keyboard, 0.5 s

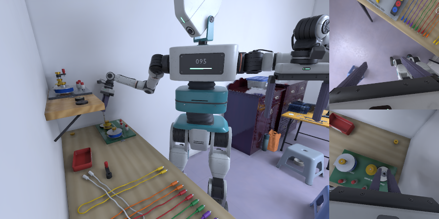R -479 368 1136, -28 91 -29, -71 0 70, 20. L 411 197 490, 0 100 0, -96 0 28, 128. Base. Camera 515, -1 32 95, 100 3 0

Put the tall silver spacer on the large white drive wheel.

R> f11 x8
